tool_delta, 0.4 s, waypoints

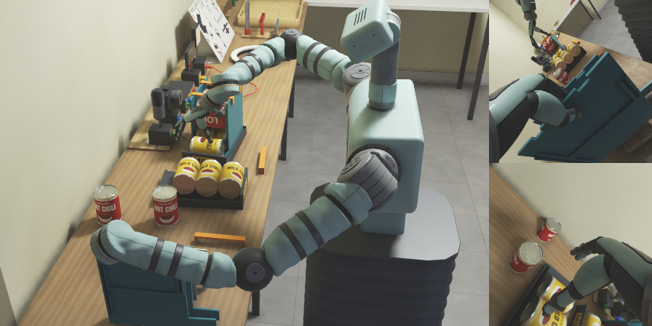R -158 905 1582, 0 100 0, -99 0 15, 81, tips 13 -10 103, 18 89 104, 3 90 105. L -238 944 1068, 2 99 13, -15 13 -98, 0, tips 13 -34 104, 18 -46 105, 2 -46 105. Base. Camera 1177, 0 53 85, 100 1 0

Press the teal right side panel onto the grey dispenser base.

R500500500 L500499493500500500500t507460471i498527483m502515491 B500500500
